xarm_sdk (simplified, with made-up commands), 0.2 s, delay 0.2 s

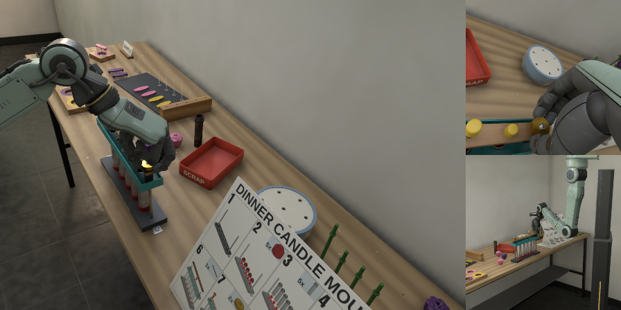R 454 -304 205, 0 0 -100, 53 -85 1, 21, tips 17 36 148, 30 75 149, 9 77 151, -13 52 67. Base. Camera 41 -715 689, 71 35 -61, 52 -85 11
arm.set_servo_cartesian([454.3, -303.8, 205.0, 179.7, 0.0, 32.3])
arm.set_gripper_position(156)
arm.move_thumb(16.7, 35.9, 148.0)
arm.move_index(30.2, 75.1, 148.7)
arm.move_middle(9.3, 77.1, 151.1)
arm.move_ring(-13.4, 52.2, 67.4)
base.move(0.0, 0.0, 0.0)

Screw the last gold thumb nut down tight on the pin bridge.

arm.set_servo_cartesian([454.5, -304.0, 206.0, 179.9, -0.1, 21.7])
arm.set_gripper_position(159)
arm.move_thumb(15.9, 35.0, 148.1)
arm.move_index(30.0, 75.6, 149.0)
arm.move_middle(9.1, 77.3, 151.1)
arm.move_ring(-13.4, 52.3, 67.4)
